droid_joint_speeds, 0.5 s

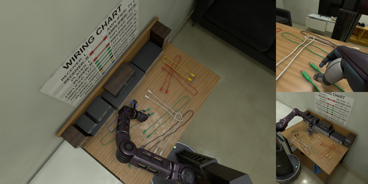R joints 105 38 121 85 19 68 -14, 104 -542 61, -44 -24 -87, -49 87 0, 10, tips 12 23 105, 13 55 105, 5 37 62, -8 34 56, -18 33 50. Torso joints 568. Base. Camera 208 -425 1240, -9 -23 -97, -93 37 0

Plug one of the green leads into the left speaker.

[-0.01, 0.02, 0.01, -0.02, 0.01, 0.01, 0.01, 0.87, 0.000, 0.000, 0.000, 0.000, 0.000, 0.000, 0.000, 0.000, 0.000, 0.000, 0.000, 0.000, 0.000, 0.000, 0.000, 0.000, 0.000, 0.000, 0.000]
